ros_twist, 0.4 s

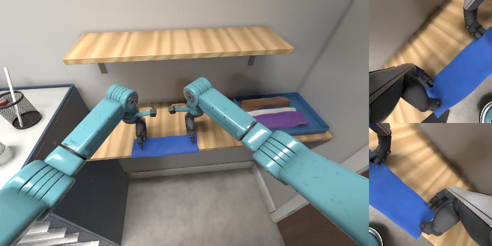R 550 -84 31, -45 0 -89, 89 -1 -45, 40, tips 15 19 124, 21 74 125, 4 74 125. L 545 111 31, -46 1 -89, -89 1 46, 40, tips 15 -19 125, 21 -74 126, 4 -74 125. Base. Camera 140 -9 563, 67 -8 -74, -12 -99 0

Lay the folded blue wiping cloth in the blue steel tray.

right_twist: {linear: {x: 0.002, y: -0.001, z: 0.017}, angular: {x: 0.00, y: 0.00, z: 0.00}}
right_gripper: {position: 0.040}
right_thumb: {thumb_x: 0.000, thumb_y: 0.000, thumb_z: 0.003}
right_index: {index_x: 0.000, index_y: 0.000, index_z: 0.000}
right_middle: {middle_x: 0.000, middle_y: 0.000, middle_z: 0.000}
left_twist: {linear: {x: 0.002, y: -0.001, z: 0.016}, angular: {x: 0.00, y: 0.00, z: 0.00}}
left_gripper: {position: 0.040}
left_thumb: {thumb_x: 0.000, thumb_y: 0.000, thumb_z: 0.000}
left_index: {index_x: 0.000, index_y: 0.000, index_z: 0.000}
left_middle: {middle_x: 0.000, middle_y: 0.000, middle_z: 0.000}
cmd_vel: {linear: {x: 0.000, y: 0.000}, angular: {z: 0.000}}
